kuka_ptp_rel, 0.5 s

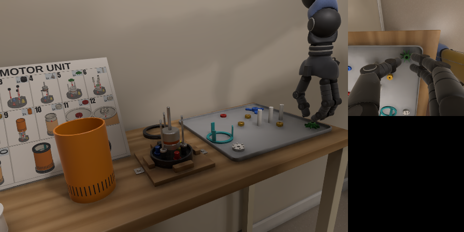R joints 86 86 -126 134 -59 -28 -24, 341 -478 53, -1 -1 -100, -91 42 0, 21, tips 0 -22 177, 15 21 178, -15 21 178. Torso joints 900. Base. Camera 163 308 307, 68 -66 -32, -71 -70 -7

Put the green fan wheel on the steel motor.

PTP_REL {A1 -5.08, A2 -0.88, A3 2.60, A4 -1.92, A5 2.65, A6 -0.69, A7 -6.18}
GRIP(21.2)
